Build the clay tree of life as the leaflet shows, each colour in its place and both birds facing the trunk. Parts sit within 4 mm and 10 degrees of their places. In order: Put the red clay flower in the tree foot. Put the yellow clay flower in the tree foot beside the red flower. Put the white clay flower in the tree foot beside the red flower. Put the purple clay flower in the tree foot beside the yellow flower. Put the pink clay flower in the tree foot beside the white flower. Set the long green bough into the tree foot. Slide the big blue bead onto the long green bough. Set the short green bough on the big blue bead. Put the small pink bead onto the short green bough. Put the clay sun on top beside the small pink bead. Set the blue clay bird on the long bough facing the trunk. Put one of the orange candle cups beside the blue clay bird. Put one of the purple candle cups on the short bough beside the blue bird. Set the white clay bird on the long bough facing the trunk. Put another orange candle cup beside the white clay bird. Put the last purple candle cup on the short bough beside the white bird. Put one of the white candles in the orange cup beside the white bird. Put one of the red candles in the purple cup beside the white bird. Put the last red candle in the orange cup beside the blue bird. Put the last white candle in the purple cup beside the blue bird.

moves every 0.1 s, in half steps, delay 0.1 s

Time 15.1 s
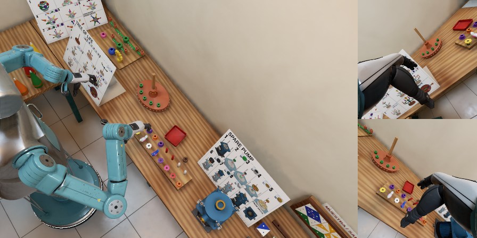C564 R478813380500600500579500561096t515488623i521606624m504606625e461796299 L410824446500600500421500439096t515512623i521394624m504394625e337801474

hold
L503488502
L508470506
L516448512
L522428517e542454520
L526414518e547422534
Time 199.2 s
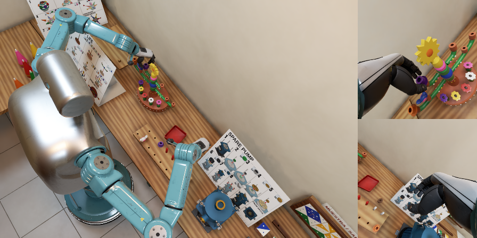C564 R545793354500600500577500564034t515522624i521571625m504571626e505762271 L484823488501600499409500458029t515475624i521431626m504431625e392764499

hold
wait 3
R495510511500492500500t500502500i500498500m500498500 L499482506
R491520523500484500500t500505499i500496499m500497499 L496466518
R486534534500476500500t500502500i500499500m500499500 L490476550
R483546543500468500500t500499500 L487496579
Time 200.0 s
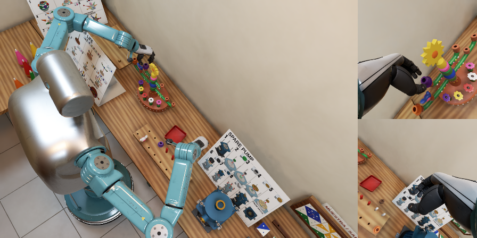C564 R543797358500600500570500571028t515525624i521568625m504569625e507764272 L483819493501600499409500458029t515475624i521431626m504431625e389762499

R477552549500464500500 L486504576
R474552550500464500500t500499500 L490504555
R469552547502464501500 L495502527
R464552543502464501500
R459552540500464500500
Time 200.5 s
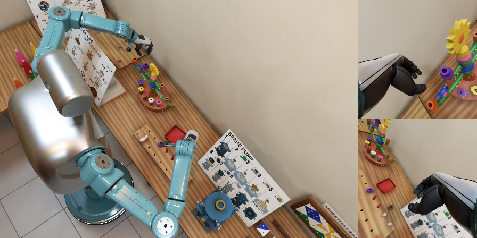C564 R534813372499600500539501592031t515524624i521570625m504570626e510772279 L481819505501600499409500458029t515475624i521431626m504431625e386762499

R454552537501464498500
R449552537500464500500
R449552537500464500500
R449552537500464500500
R447552536502464501500
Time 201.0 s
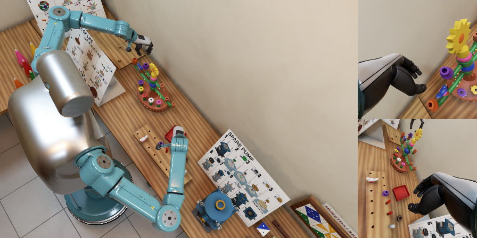C564 R522825381500600499510500600031t515524624i521570625m504570626e512781286 L481820505501600499409500458029t515475624i521431626m504431625e386762499

R447552536502464501500
R447552536500464500500
R446552535500464500500
R444552534500464500500e504528540
R441552531500464500500
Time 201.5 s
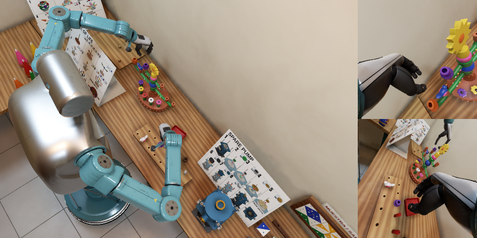C564 R506841391500600500473500596031t515524624i521570625m504570626e513790296 L481819505501600499409500458029t515475624i521431626m504431625e386762499

R441550531500464500500
R436552531500464500500
R434552530500464500500
R437554527500466500500
R441556523502468501500
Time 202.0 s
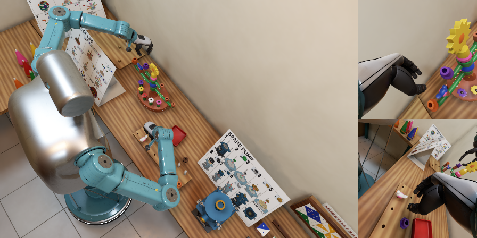C564 R489855399500600500443500582031t515524624i521570625m504570626e511799309 L481820505501600499409500458029t515475624i521431626m504431625e386762499

R462550516502480501500
R483542508500490500500
R494524501
hold
R500500500
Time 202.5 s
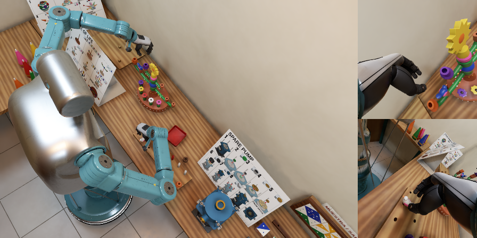C564 R485863400500600500437500578031t515524624i521570625m504570626e509803313 L481819505501600499409500458029t515475624i521431626m504431625e386762499

hold
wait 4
R500510500
R497524501
R497534501501500498500
R498538499
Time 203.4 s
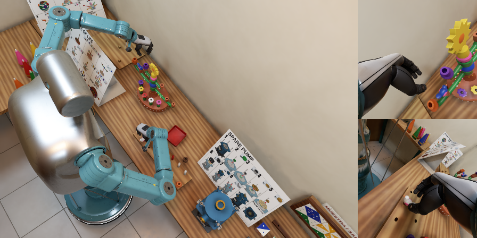C564 R484866400500600500437500578031t515524624i521570625m504570626e508805314 L481820505501600499409500458029t515475624i521431626m504431625e386762499

R498534499
R500526500
R499516502
hold
hold
